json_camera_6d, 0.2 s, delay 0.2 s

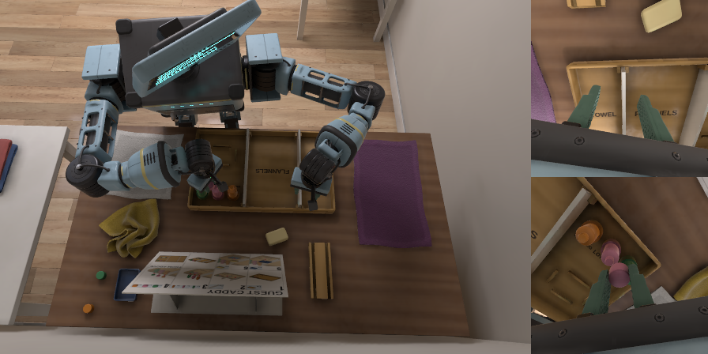R -182 25 1090, -2 39 92, -53 77 -34, 26. L 131 51 1061, -2 38 92, -96 -26 9, 52. Base. Camera 1157, 1 -39 -92
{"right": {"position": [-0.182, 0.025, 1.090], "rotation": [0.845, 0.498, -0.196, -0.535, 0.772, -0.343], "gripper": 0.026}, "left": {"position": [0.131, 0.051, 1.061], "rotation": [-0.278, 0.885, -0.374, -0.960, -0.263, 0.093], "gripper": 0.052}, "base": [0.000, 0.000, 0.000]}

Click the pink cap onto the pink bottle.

{"right": {"position": [-0.173, 0.023, 1.114], "rotation": [0.859, 0.477, -0.187, -0.512, 0.788, -0.342], "gripper": 0.001}, "left": {"position": [0.131, 0.051, 1.061], "rotation": [-0.278, 0.885, -0.374, -0.960, -0.263, 0.093], "gripper": 0.052}, "base": [0.000, 0.000, 0.000]}
